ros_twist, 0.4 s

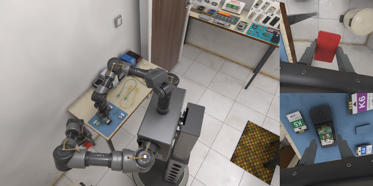R 491 -41 870, 0 0 -100, -30 -95 0, 47. L 527 191 879, 1 0 -100, 44 90 0, 47. Base. Camera -38 522 2158, 23 -55 -81, -94 -34 -3

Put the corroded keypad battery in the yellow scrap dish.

right_twist: {linear: {x: 0.000, y: 0.000, z: -0.040}, angular: {x: 0.00, y: 0.00, z: -0.02}}
right_gripper: {position: 0.047}
left_twist: {linear: {x: 0.000, y: 0.001, z: 0.000}, angular: {x: 0.00, y: 0.00, z: 0.00}}
left_gripper: {position: 0.037}
cmd_vel: {linear: {x: 0.000, y: 0.000}, angular: {z: 0.000}}
